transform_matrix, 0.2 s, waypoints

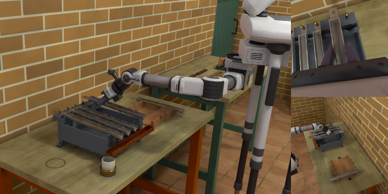R 868 163 173, 63 -30 -72, -43 -90 0, 28. Base. Camera 492 1777 792, 10 -94 -33, -99 -13 6
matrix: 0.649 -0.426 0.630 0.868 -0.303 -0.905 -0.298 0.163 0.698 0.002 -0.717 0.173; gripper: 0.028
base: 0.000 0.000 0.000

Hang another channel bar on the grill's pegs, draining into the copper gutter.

matrix: 0.654 -0.420 0.630 0.874 -0.300 -0.908 -0.293 0.176 0.695 0.002 -0.719 0.142; gripper: 0.018
base: 0.000 -0.001 0.001
